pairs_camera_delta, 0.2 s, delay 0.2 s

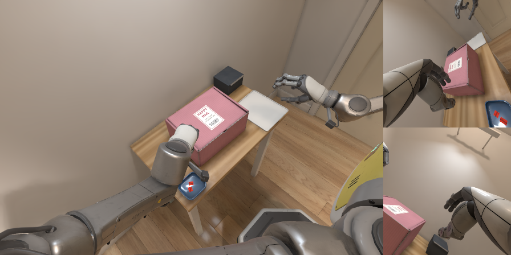R 337 -133 816, -62 -1 79, -54 -72 -43, 52, tips 13 17 135, 25 85 135, 7 85 136, -11 43 71. L -17 66 714, -12 37 92, -34 86 -39, 42, tips 14 -21 134, 25 -80 135, 6 -80 135, -12 -81 132. Base. Camera 860, -9 -58 -81

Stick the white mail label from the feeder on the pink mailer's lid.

R: position x=+0 y=-1 z=+2 rotation rx=-0.1 ry=+0.0 rz=+0.1 grip=+1 thumb thumb_x=+0 thumb_y=+0 thumb_z=+0 index index_x=+0 index_y=+0 index_z=+0 middle middle_x=+0 middle_y=+0 middle_z=+0 ring ring_x=+0 ring_y=+0 ring_z=-1 | L: position x=+0 y=-1 z=+2 rotation rx=-0.4 ry=+0.1 rz=+0.0 grip=-1 thumb thumb_x=+0 thumb_y=+0 thumb_z=+0 index index_x=+0 index_y=+0 index_z=+0 middle middle_x=+0 middle_y=+0 middle_z=+0 ring ring_x=+0 ring_y=+0 ring_z=+0 | base forward=+0 left=+0 turn_left=+0.0
